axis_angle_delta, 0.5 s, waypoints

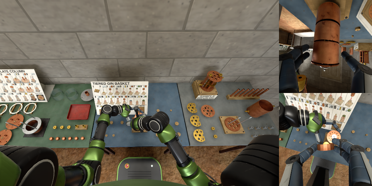R 365 22 280, 48 17 -86, 35 -94 0, 36, tips 0 -27 145, 12 25 146, -12 27 147. L 420 2 150, -29 -82 -50, 94 -33 0, 85, tips 0 52 146, 12 -50 147, -12 -50 147. Base. Head 0 58. Camera 101 0 1000, 53 0 -85, 0 -100 0

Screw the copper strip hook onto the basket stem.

right position: 0.0 0.0 0.0; gripper: 2.1; thumb: 0.0 0.5 -0.1; index: 0.0 -0.3 -0.1; middle: 0.0 -0.6 -0.1
left position: 0.0 -0.1 0.0; rotation: -0.76 -0.48 0.45 0.1; gripper: 7.4; thumb: 0.0 -0.5 0.0; index: 0.0 0.6 0.0; middle: 0.0 0.7 0.0
base: 0.0 0.0 0.0
